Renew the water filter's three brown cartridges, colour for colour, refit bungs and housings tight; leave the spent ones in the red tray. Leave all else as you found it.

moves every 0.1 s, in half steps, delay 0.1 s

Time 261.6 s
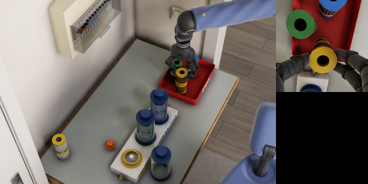C550 R540862580503600499591497459044t500466676i515534678m485533677e641742562

R500510496e500512508
Re502508504
hold
hold
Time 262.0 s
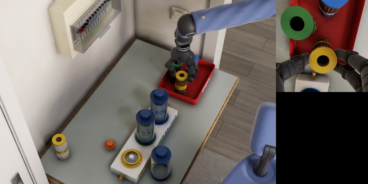C550 R540866580502600499591498459044t500466676i515534678m485533677e641744564

hold
Rt500517495i500485496m500486496
R500496496500498500500t500503500i500497500m500498500
Rt500499500i500501500m500501500
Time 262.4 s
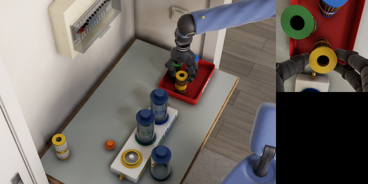C550 R540866580502600499591498459045t500466676i515534678m485533677e641744564

R498498498500500500500t500498500i500502500m500502500
R498498498t500497500i500503500m500503500
R498494498t500494500i500506500m500506500
R500474496t500491500i500508500m500509500
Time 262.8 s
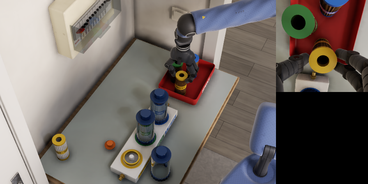C550 R540866580502600499591498460050t500463676i515537678m485535678e641744564

R498450496500504500500t500493500i500506500m500507500
R492426492496514502500i500503500e510476484
R480416490492524504500e506478486
R454420481488532506500e488486492
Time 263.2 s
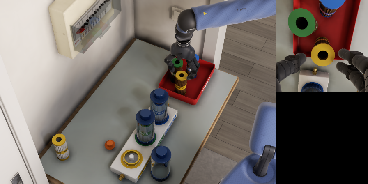C550 R539857580501600498590498456065t500455676i515544678m485543678e642740561

R425434472488534508500e466498499
R405456464488534508500e452508507
R397472460490534508500e446518515
R395488458490534510500e446526521
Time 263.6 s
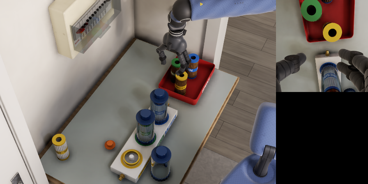C550 R526843575495599491577498436066t500455676i515544678m485543678e637738560

R395496460490536512500e450534523
R395502458490536512500e452540525
R395506458492534514500e452542525
R397510454494534514500e454542523
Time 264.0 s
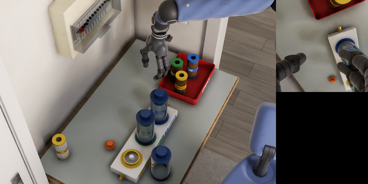C550 R503842567486598486558497419066t500455676i515544678m485543678e625743564

R399510452494534514500e454542521
R399510448494534514500e452540519
R401510444494534516500e450538515
R403510440496536516500e450536511
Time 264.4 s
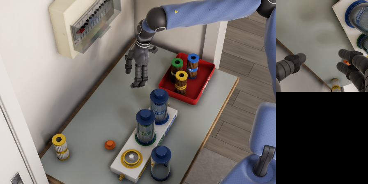C550 R481844558475596487537497407066t500455676i515544678m485543678e613750567

R405510438498534516500e444532507
R405508434498524512500e430524497
R407510432500514508500e420516488
R409512428500506506500e414514480
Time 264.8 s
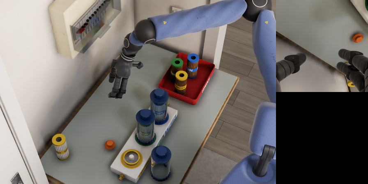C550 R461846546464593492515498401066t500455676i515544678m485543678e600755567

R413510428e411510474
R414508424500500502500
R416508422
R418510418
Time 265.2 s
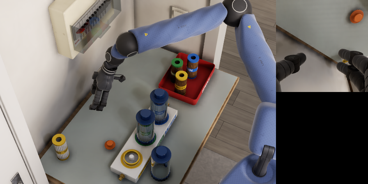C550 R442849532462592493512498401066t500455676i515544678m485543678e580756561

R420508418e413508456
R420508418e413506450
R420508418e413510446
R420508416e415516444
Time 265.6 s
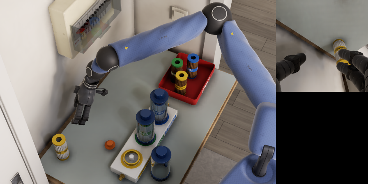C550 R425851516462592493512498401066t500455676i515544678m485543678e561757551

R424508420e419516444
R435508431e431516449
R451506447e447514461
R473502469
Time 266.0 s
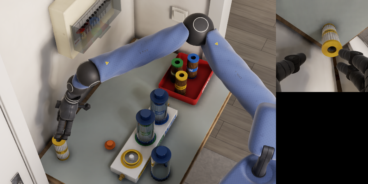C550 R409853500462592493512498401066t500455676i515544678m485543678e544759539

hold
hold
hold
hold
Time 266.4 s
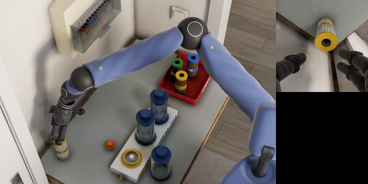C550 R405854496462592493512498401066t500455676i515544678m485543678e541760536

hold
hold
R502498500
hold
hold
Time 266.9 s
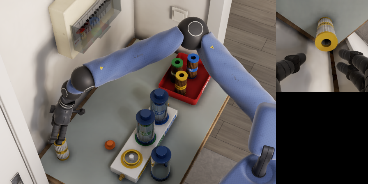C550 R405854497462592493512498401066t500455676i515544678m485543678e541760537

hold
R512516492
R522536488
R520550490
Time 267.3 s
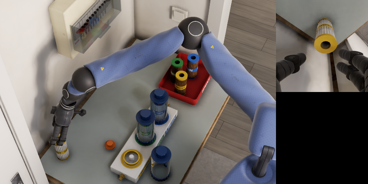C550 R407856496462592493512498401066t500455676i515544678m485543678e541760537

R510552494
R502544496
R500530496
hold
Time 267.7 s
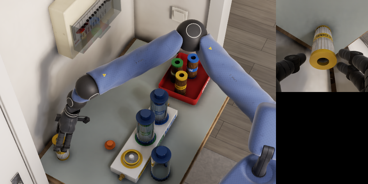C550 R408867495462592493512498401066t500455676i515544678m485543678e541766541

hold
R500498498
hold
hold
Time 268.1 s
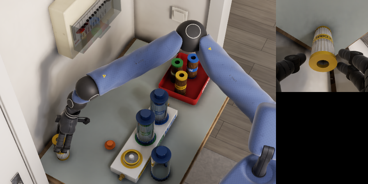C550 R408868495462592493512498401066t500455676i515544678m485543678e540767541

hold
Rt500508500i500492500m500492500
Rt500512500i500488500m500488500
Rt500512500i500488500m500488500
Rt500503500i500497500m500498500
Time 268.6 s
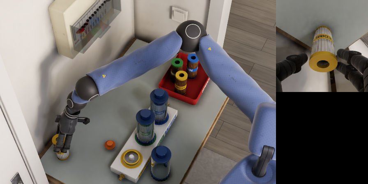C550 R408868495462592493512498401054t500461676i515538678m485538678e540767541

Rt500511497i500491498m500493498
Rt500523492i500482494m500484495
Rt500530488i500476492m500478493
Rt500528490
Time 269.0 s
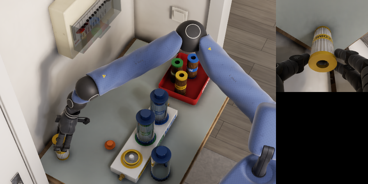C550 R408868495462592493512498401046t500465676i515535678m485534677e540767541

R504486498t500531489i500474492m500476493e502492498
R506468496500496500500t500530489e508480496
R526452493500492500500
R558448491500490500500
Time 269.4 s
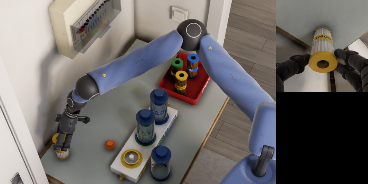C550 R409865495462592493513498401045t500466675i515534678m485533677e541765541

R588452488500488500500
R604458488500488500500
R610464484500486500500e581472544
R612470484500486498500e583474540
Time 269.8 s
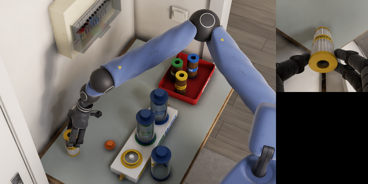C550 R425856493462592490521498402045t500466675i515534678m485533677e554758547

R612470482500486498500e583478538
R612470482498486498500e585482538
R612470482498486498500
R612472482500486496500
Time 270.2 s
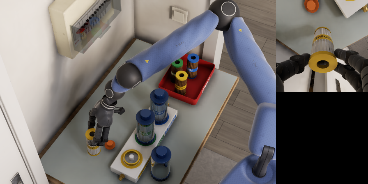C550 R448850489462592487530499405045t500466675i515534678m485533677e572752555

R612474482500486496500
R610476482500488498500e587490528
R600480484500488498500e581492524
R580490488500486498500e564498519
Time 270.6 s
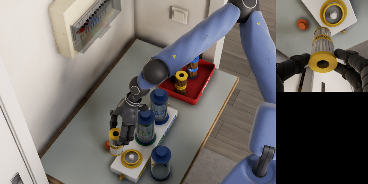C550 R472844485464592484539499408045t500466675i515534678m485533677e591749561

R548508491498486496500
R520530494498486496500
R502534496500488498500
R498520498
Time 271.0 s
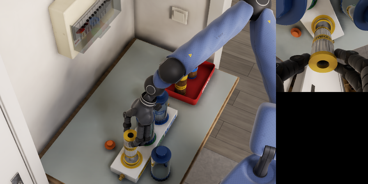C550 R484846484466592480548498412045t500466675i515534678m485533677e599750564

hold
hold
hold
R502514496
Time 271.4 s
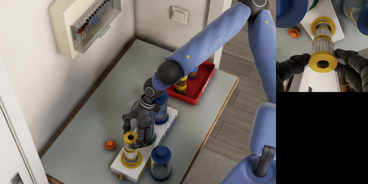C550 R484849484467592479550498413045t500466675i515534678m485533677e598752565

R506528496
R506532496
R502526496
R500524496e496514506
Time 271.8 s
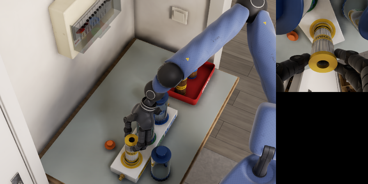C550 R484853484467592479550498413045t500466675i515534678m485533677e597755566

R500530496e494516506
R500534496e492520508
R500534498
R500524498
